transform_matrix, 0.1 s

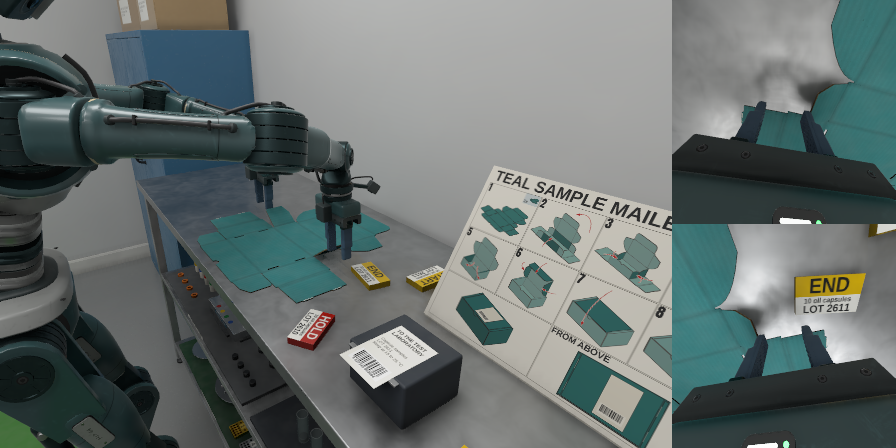R 547 -188 51, 0 -4 -100, -1 -100 4, 48. L 544 190 50, 0 4 -100, 1 -100 -4, 49. Base. Camera 78 -884 474, 51 76 -40, 83 -56 -1
right matrix: 1.000 -0.011 0.001 0.547 -0.011 -0.999 -0.042 -0.188 0.002 0.042 -0.999 0.051; gripper: 0.048
left matrix: 1.000 0.007 0.003 0.544 0.007 -0.999 0.037 0.190 0.004 -0.037 -0.999 0.050; gripper: 0.049
base: 0.000 0.000 0.000

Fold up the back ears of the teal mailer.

right matrix: 1.000 -0.005 0.000 0.547 -0.005 -1.000 -0.028 -0.196 0.000 0.028 -1.000 0.046; gripper: 0.050
left matrix: 1.000 0.003 0.004 0.543 0.003 -1.000 0.022 0.197 0.004 -0.022 -1.000 0.046; gripper: 0.050
